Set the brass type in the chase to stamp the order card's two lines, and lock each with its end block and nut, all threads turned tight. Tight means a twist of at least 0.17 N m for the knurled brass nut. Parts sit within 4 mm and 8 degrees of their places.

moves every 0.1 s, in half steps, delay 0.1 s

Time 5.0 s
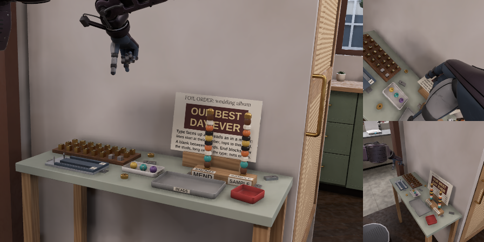C512 R458531552500600500527500596061t513489603i513589604m505537563r491534556l482533550e500471485

B531552470
B527546474
B523538478
B518530482
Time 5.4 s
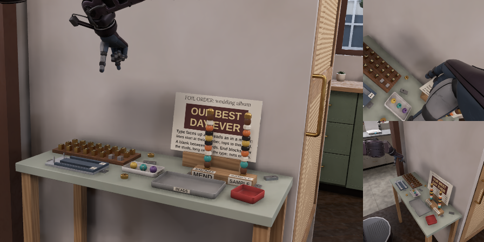C512 R449531565500600500536500593061t513489603i513589604m505537563r491534556l482533550e486471493

B511519488
B505510494
hold
hold
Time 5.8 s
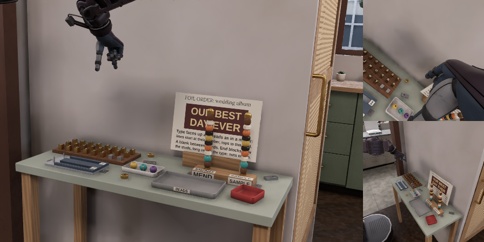C512 R446531570500600500539500592061t513489603i513589604m505537563r491534556l482533550e480471496

hold
hold
hold
R496500501
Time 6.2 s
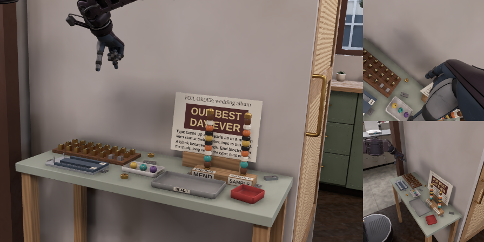C512 R447531569500600500539500592061t513489603i513589604m505537563r491534556l482533550e480471497

R498506499e501508496
R499518498e501520496
R498530499e501532498
R498540501e501538498
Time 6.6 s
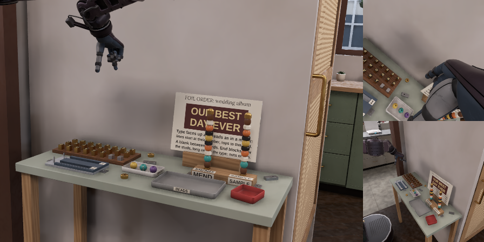C512 R446532569500600500539500592061t513489603i513589604m505537563r491534556l482533550e480473497

R498548501e501546498
R498558499e501554498
R498556499e501554498
R498554499e501552498
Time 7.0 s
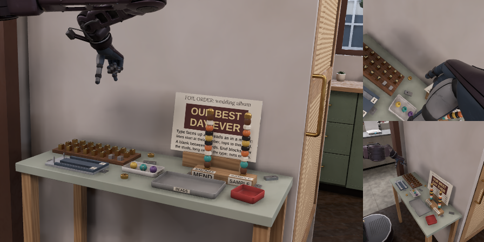C512 R446542569500600500539500592061t513489603i513589604m505537563r491534556l482533550e480481497

R496548499e501550498
R496544499e501548496
R496542499e501546496
R498544501e501546498
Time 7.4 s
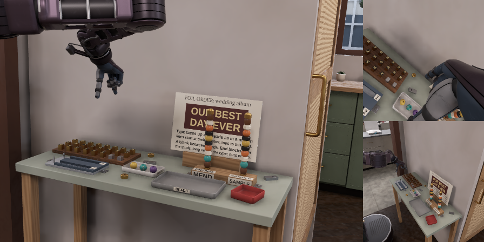C512 R446552569500600500539500592061t513489603i513589604m505537563r491534556l482533550e480491497

R498548501e501548498
R498548501e501550498
R498548499e501550496
R498546499e501548498
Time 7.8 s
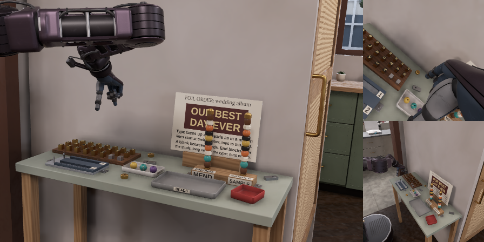C512 R446561569500600500539500592061t513489603i513589604m505537563r491534556l482533550e480501497

R498540499e501540498
R498534499e499534498
R496540499e501540496
R496544499e501546498
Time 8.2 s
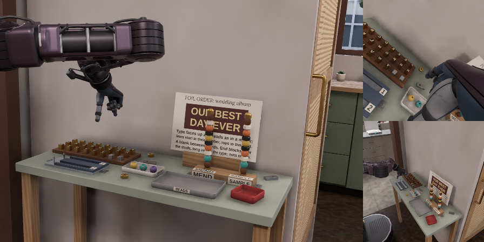C512 R446569569500600500539500592061t513489603i513589604m505537563r491534556l482533550e480509497

R498542499e501542498
R499536502e501538498
R498536501e501538498
R498536499e499538496
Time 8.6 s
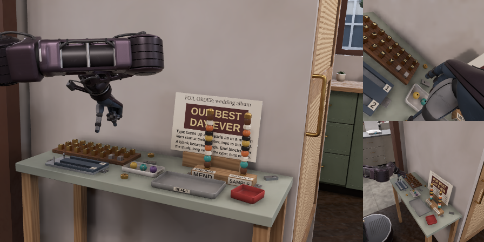C512 R446578569500600500539500592061t513489603i513589604m505537563r491534556l482533550e480517497

R496536499e501542496
R498530499e500536494
R498518499e502524494
hold
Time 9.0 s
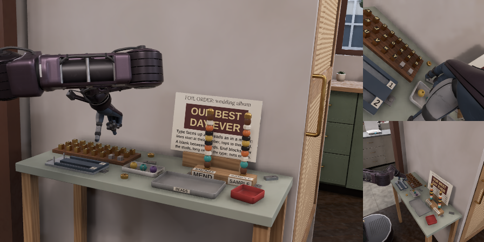C512 R446584569500600500539500592061t513489603i513589604m505537563r491534556l482533550e480524497

hold
hold
hold
R488506534t500502501i500498501
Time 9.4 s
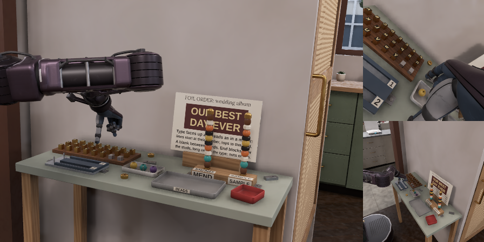C512 R446585569500600500539500592061t513489603i513589604m505537563r491534556l482533550e480526496

R478512571t500512501i500489501
R466518607
R461522622t500513500i500487500
R459528630t500511500i500488500
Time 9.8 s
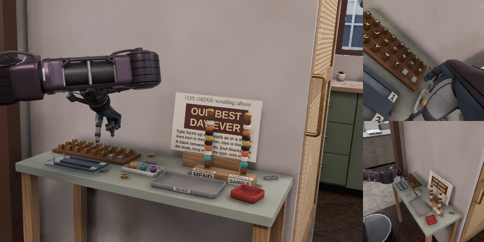C512 R443587580500600500539500592047t513499605i513579605m505537563r491534556l482533550e477526509

R459532630t500512500i500487500
R461540622t500513500i500487500
R464546612t500511500i500490500e431532591
R474554584t500508500i500495500e441532570
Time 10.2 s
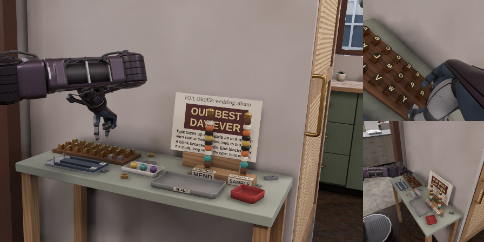C512 R436594605500600499539501592026t513512605i513564605m505537563r491534556l482533550e465529531

R482554555t500498500i500499500e456536544
R491536524t501510498i501487497m500500499r500500499l500500499
R496514507t500502500i500498500m501500500
Rt501513497i501489497m500500499
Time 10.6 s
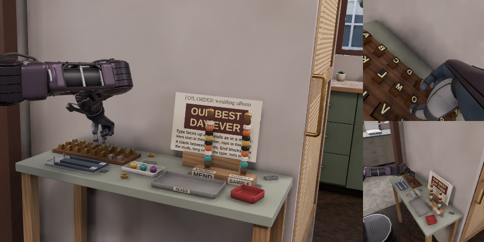C512 R432603618500600499539501592016t513519604i513558605m505537562r491534556l482533550e456536541

Rt499498500i499505501m500500501l501500500
Rt499497501r500500501
R498508499
R497520497
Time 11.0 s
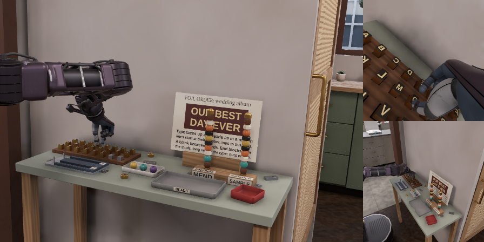C512 R432603618500600500539500592010t513523604i513555605m505537562r491533555l482533550e456536541

R497528495500502500500
R497526495
R497518497
R496510499
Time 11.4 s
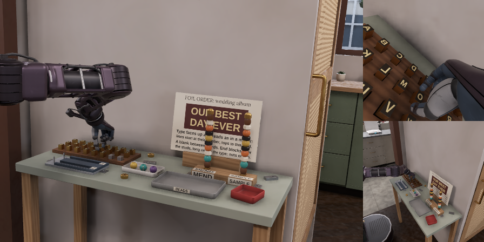C512 R432608618500600500540500592014t512521605i513557605m505537563r492533556l482533550e456539542

hold
hold
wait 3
R501498498
hold
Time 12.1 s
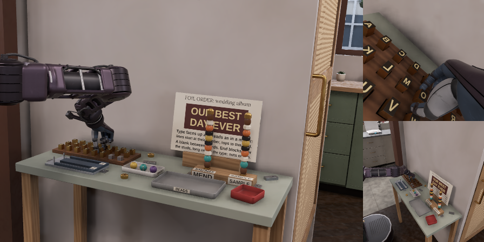C512 R432609618500600500540500592014t512521605i513557605m505537563r492533556l482533550e455540542

hold
hold
Rt500506499i500496500
hold
Rt500505500i500496500
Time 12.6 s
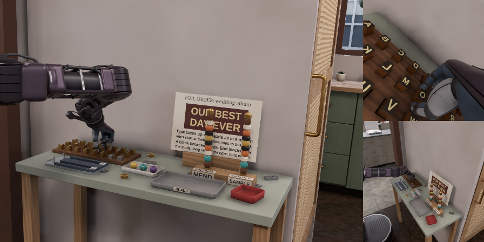C512 R432609617500600500540500592011t512523604i513556605m505537563r492533556l482533550e456540542

Rt500502500i500499500
Rt501508498i501493498m500500498r500501498l500500499
Rt502514495i502487495m500500497r500500497l500500498
Rt502516494i503484494
Rt502516494i503484494m500500497r500500498l501500498
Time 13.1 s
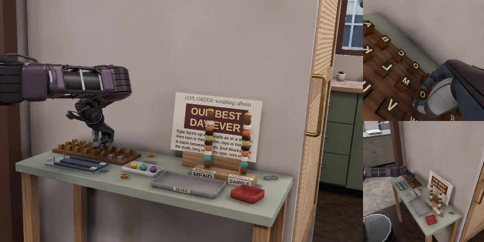C512 R432609617500600500540500592006t513527604i513553605m505537561r492534554l482533549e456540542

R498494499r500500498l501500498
R498474499m500500497r500500498
R497454495r500500498l500500498
R499448475
